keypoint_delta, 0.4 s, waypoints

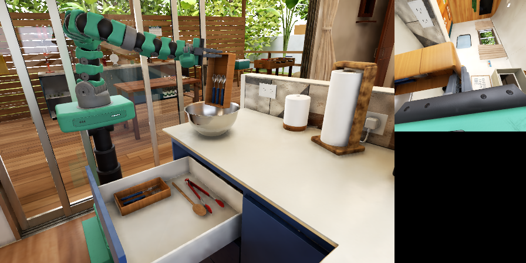R 97 52 1057, 99 12 1, 12 -99 11, 7. Camera 689, -2 37 93, 100 5 0

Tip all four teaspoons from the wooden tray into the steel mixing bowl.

R470539473505444506496457497
